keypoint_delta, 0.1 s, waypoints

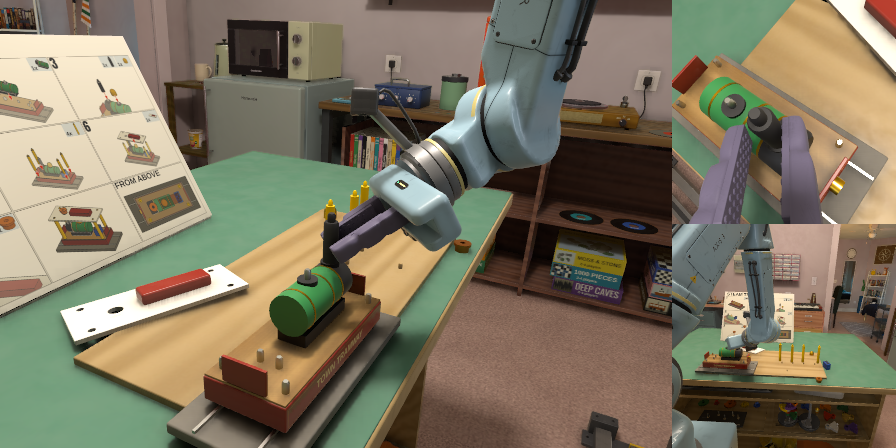R 8 175 422, -81 52 -26, -30 0 95, 20. Camera 295, 1 36 93, 100 -4 0

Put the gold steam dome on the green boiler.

R509482505500499501500498501
